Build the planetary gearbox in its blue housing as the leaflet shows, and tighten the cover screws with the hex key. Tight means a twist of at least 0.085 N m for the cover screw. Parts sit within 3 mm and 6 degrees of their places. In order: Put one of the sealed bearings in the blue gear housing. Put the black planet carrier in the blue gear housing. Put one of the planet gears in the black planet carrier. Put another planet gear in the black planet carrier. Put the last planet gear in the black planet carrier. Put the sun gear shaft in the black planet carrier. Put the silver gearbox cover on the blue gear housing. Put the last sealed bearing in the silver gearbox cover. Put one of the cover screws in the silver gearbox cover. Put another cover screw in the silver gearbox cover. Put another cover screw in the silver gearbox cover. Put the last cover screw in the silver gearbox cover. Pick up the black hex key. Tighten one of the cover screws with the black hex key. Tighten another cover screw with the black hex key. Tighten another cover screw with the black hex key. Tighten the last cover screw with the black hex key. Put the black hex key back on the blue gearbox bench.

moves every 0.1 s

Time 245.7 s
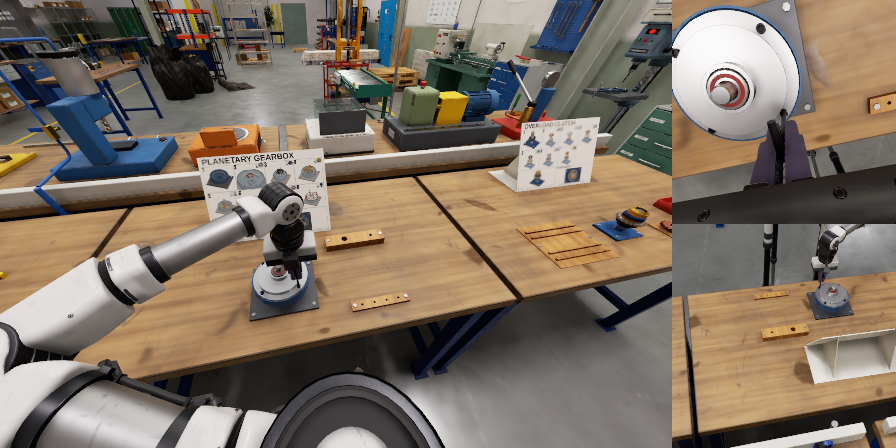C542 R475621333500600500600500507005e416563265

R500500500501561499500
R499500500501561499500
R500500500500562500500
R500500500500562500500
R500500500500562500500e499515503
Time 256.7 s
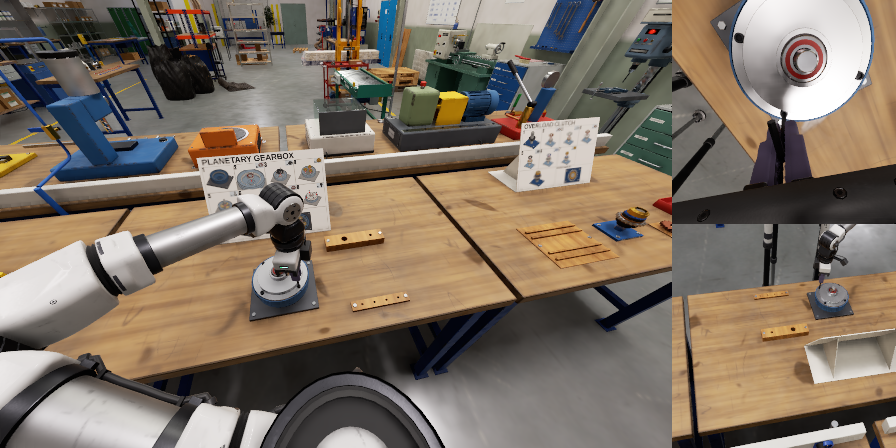C542 R475621333500600500515500599005e418552264

R500501500501556500500
R500501500501558500500
R500501500500558500500
R500501500500558500500e496519502
R500501500500558500500
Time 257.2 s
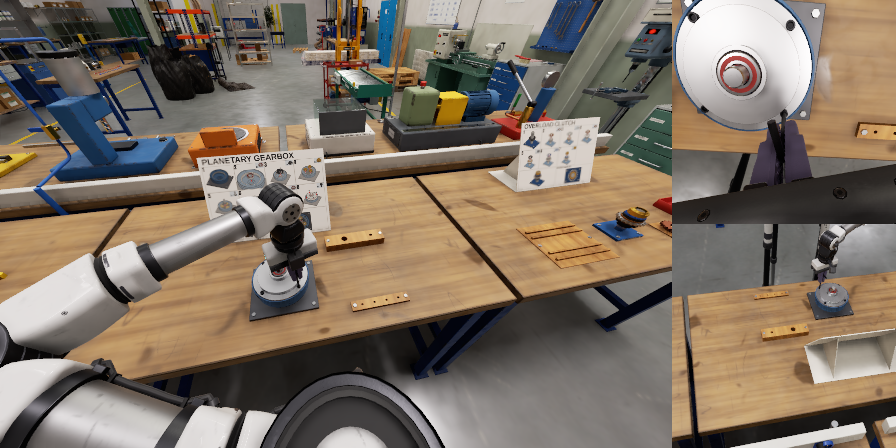C542 R475621333500600500592500539005e417560264

R500501500500559500500
R500501500500559500500
R500501500500558500500
R500501500500558499500
R499501500500558499500
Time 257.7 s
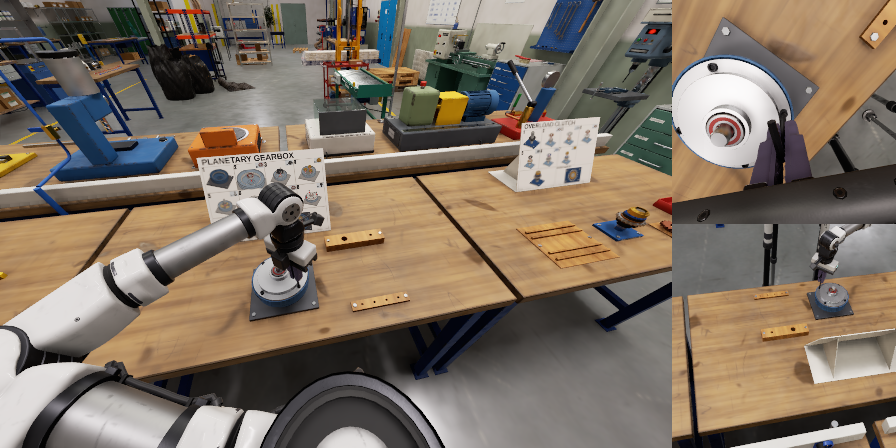C542 R475621333500600500581500441005e416567265

R499501500500558500500
R500501500501558500500e499515502
R500501500500559500500
R500501500500559500500
R500501500500558500500
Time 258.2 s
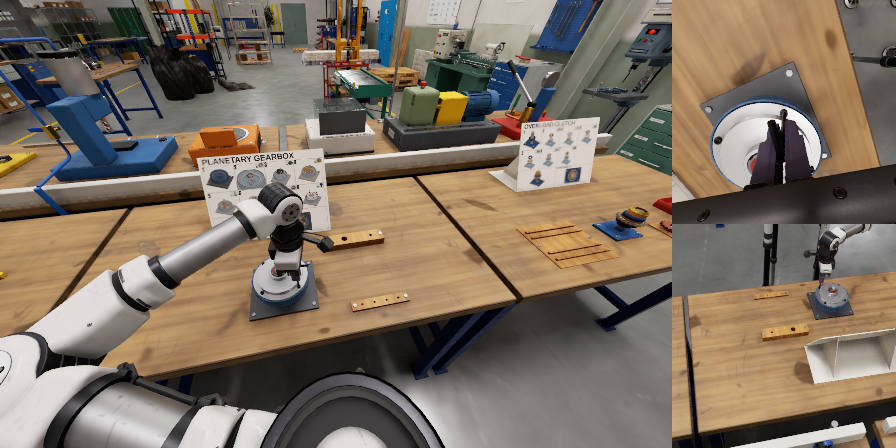C542 R475621333500600500491500400005e415573266

R500501500501558500500
R500501500500559500500
R500501500500557500500e500501501
R500501500500550500500e500491499
R500501500500542500500
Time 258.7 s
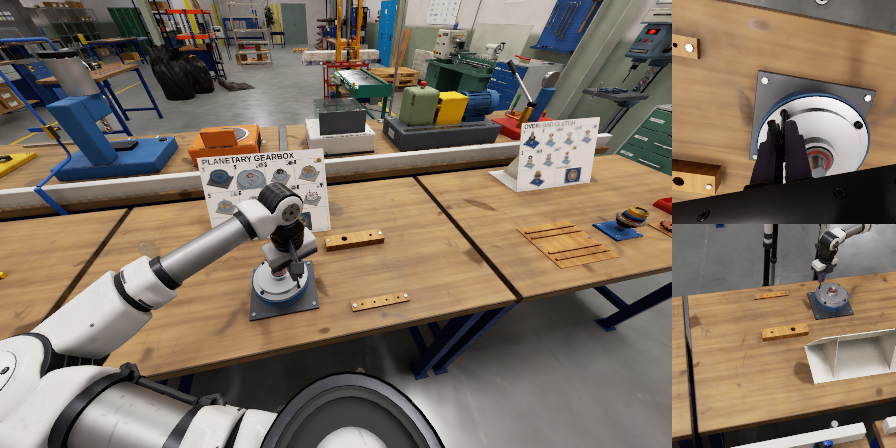C542 R475621333500600500413500450005e415574267

R500501500500538500500
R500501500500535500500
R500501500500523500500
hold
hold
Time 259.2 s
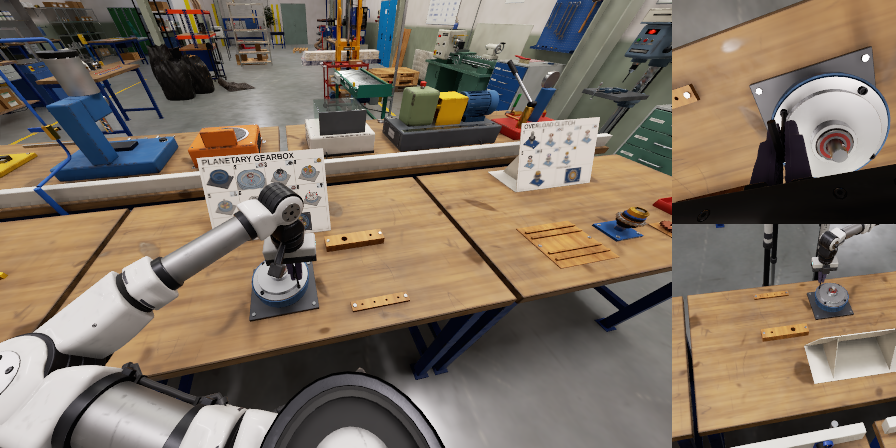C542 R475621333500600499401500487005e415575267

hold
R500501500500510500500
R500501500500519500500
R500501500500524500500
R500501500501523500500
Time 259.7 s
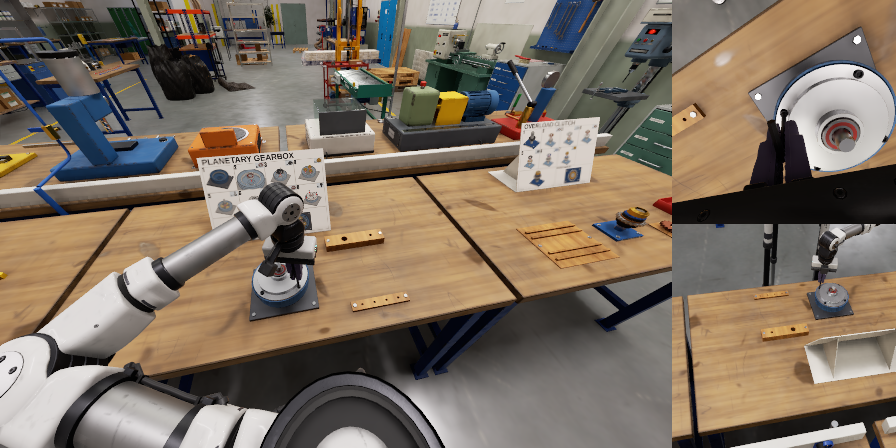C542 R475621333500600499401500513005e415576267

R500501500501515500500
hold
hold
R499492501499486500500
R499485501499470500500
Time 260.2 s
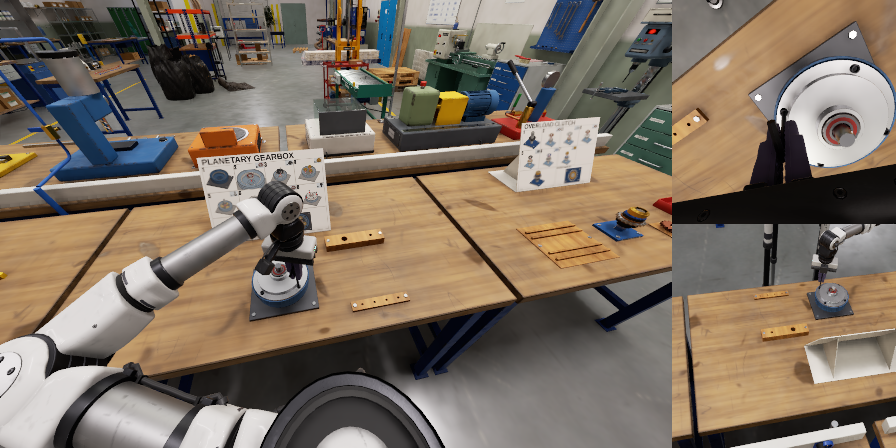C542 R475619333500600499400500509005e415576267

R500488500500458500500
R500497499500452500500
R500502500500450500500
R500503500499452500500
R500508500500462500500
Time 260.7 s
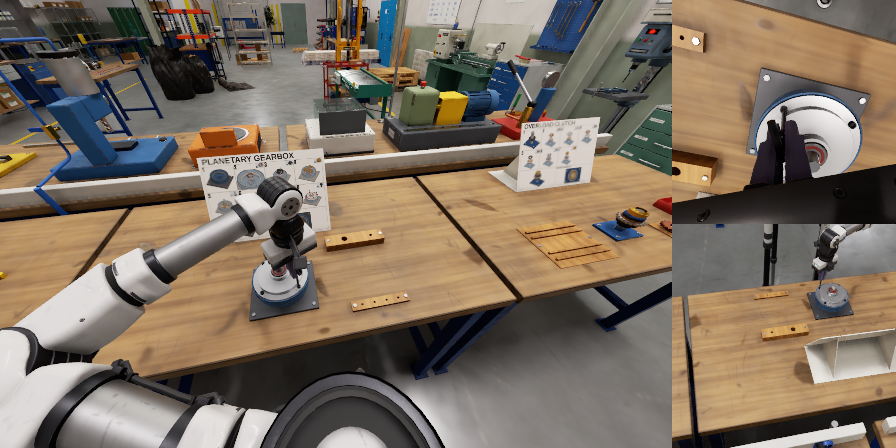C542 R475619333500600499426499433005e415570266

R500512500500475500500
R500509500500488500500
hold
hold
R500501500500512500500
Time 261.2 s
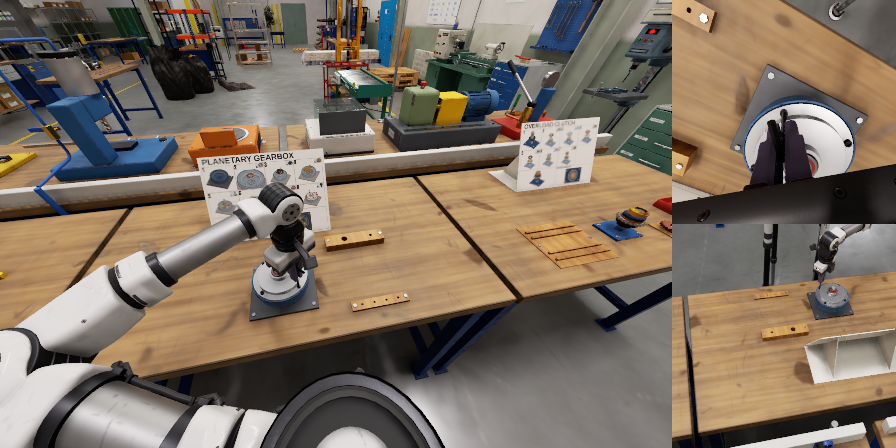C542 R475621333500600500437500423005e415570266

R500501500500523500500
R500501500500529500500
R500501500500528500500
R500501500500518500500
R500501500500508500500
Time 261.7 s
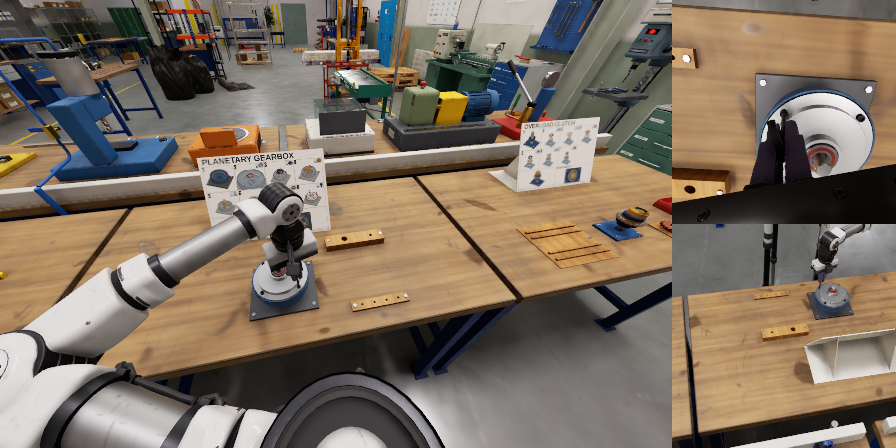C542 R475621333500600499412500453005e415572266

hold
hold
R500501500500508500500
R500501500500515500500
R500501500500517500500
